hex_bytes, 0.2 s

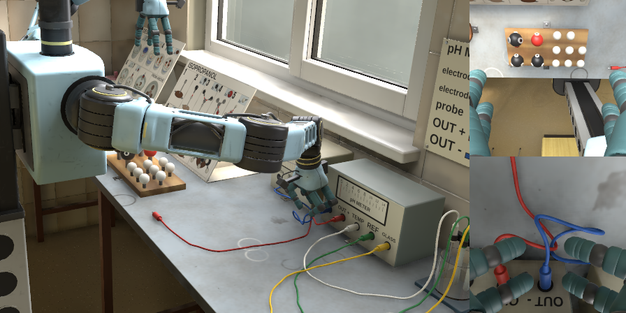R 222 618 1260, 17 98 10, -54 0 84, 30, tips 19 -25 110, 19 21 109, -19 21 109, -19 -21 109. L -206 287 1556, 0 100 0, 52 0 -86, 112, tips 19 66 131, 19 -66 131, -19 -66 131, -19 66 131. Base. Camera 663, 2 36 93, 100 -5 0

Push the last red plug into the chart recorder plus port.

9A48DD7057B4846654C538008327F08008008008008008008008008007FD8047FE800800800000800800800800800800800800800800800800800800800
